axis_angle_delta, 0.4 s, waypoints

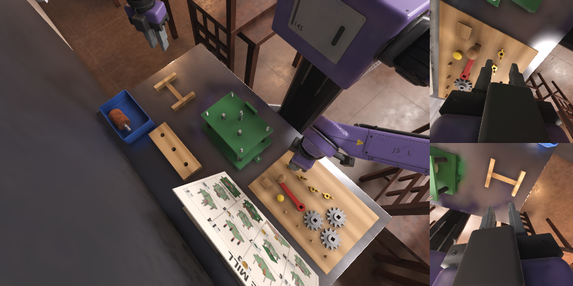R 495 -277 262, 0 1 -100, 54 -84 -1, 28. L 357 237 95, -1 0 -100, -95 -31 1, 36. Base. Camera 633 249 736, -16 -32 -93, -80 59 -6

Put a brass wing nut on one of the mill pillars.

right position: 0.0 0.0 0.0
left position: -0.1 0.1 -7.1; rotation: 0.12 -0.15 0.98 2.2
